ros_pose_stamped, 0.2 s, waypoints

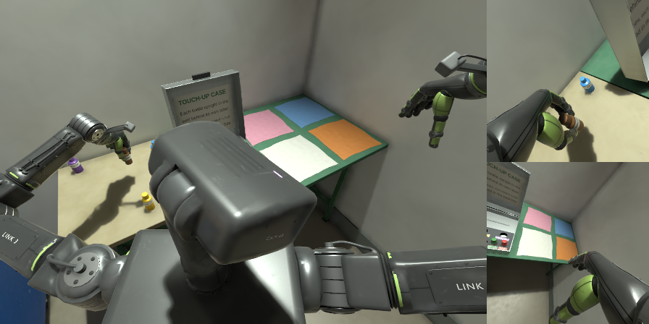R 314 -450 1198, 0 0 -100, 100 0 0, 96, tips 15 -12 123, 21 106 124, 4 106 125, -13 107 122, -28 104 102. L 515 388 940, 1 -1 -100, -98 -21 -1, 18, tips 15 -28 124, 24 -62 125, 7 -60 125, -10 -43 56, -22 -42 51. Base. Camera -129 -58 1497, 73 1 -68, 1 -100 -1
right_pose: {position: {x: 0.3143, y: -0.4497, z: 1.1976}, orientation: {x: -0.707, y: -0.707, z: 0.000, w: 0.001}}
right_gripper: {position: 0.0960}
right_thumb: {thumb_x: 0.0149, thumb_y: -0.0120, thumb_z: 0.1231}
right_index: {index_x: 0.0211, index_y: 0.1056, index_z: 0.1242}
right_middle: {middle_x: 0.0039, middle_y: 0.1063, middle_z: 0.1253}
right_ring: {ring_x: -0.0125, ring_y: 0.1067, ring_z: 0.1216}
right_little: {little_x: -0.0282, little_y: 0.1044, little_z: 0.1022}
left_pose: {position: {x: 0.5150, y: 0.3882, z: 0.9398}, orientation: {x: -0.776, y: 0.630, z: -0.008, w: 0.002}}
left_gripper: {position: 0.0181}
left_thumb: {thumb_x: 0.0146, thumb_y: -0.0276, thumb_z: 0.1240}
left_index: {index_x: 0.0241, index_y: -0.0619, index_z: 0.1253}
left_middle: {middle_x: 0.0067, middle_y: -0.0595, middle_z: 0.1250}
left_ring: {ring_x: -0.0100, ring_y: -0.0428, ring_z: 0.0559}
left_little: {little_x: -0.0221, little_y: -0.0422, little_z: 0.0506}
base: {forward: 0.0000, left: 0.0000, turn_left: 0.000}

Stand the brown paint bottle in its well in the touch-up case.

right_pose: {position: {x: 0.3145, y: -0.4498, z: 1.1975}, orientation: {x: -0.707, y: -0.707, z: 0.000, w: 0.000}}
left_pose: {position: {x: 0.4990, y: 0.3471, z: 0.9392}, orientation: {x: -0.765, y: 0.644, z: -0.008, w: 0.002}}
left_gripper: {position: 0.0031}
left_thumb: {thumb_x: 0.0161, thumb_y: -0.0408, thumb_z: 0.1203}
left_index: {index_x: 0.0227, index_y: -0.0548, index_z: 0.1231}
left_middle: {middle_x: 0.0063, middle_y: -0.0534, middle_z: 0.1222}
left_ring: {ring_x: -0.0101, ring_y: -0.0430, ring_z: 0.0558}
left_little: {little_x: -0.0214, little_y: -0.0413, little_z: 0.0509}
